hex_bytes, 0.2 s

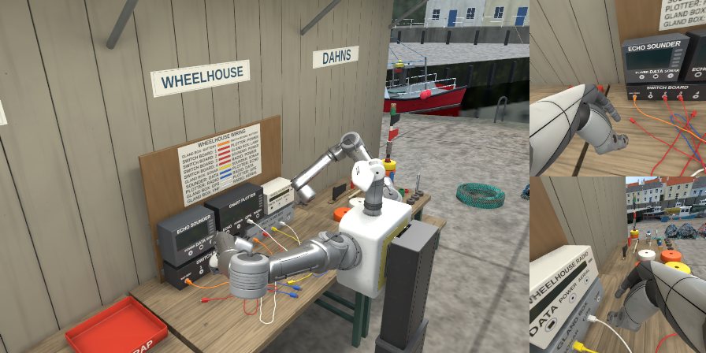R 154 951 1871, -49 77 42, 66 1 75, 17, tips 15 28 134, 17 74 136, 7 47 80, -11 43 71. L -183 913 1230, 11 91 40, 96 0 -26, 16, tips 15 -28 134, 16 -74 136, 6 -47 80, -11 -43 71. Base. Camera 1168, -1 38 92, 100 3 0

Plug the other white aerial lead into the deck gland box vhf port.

80D7C97F97F98007FAD738008008008008008008008008008008008007CB7E17FE7FD8087FED8F80080080080080080080080080080080080080AA287FC
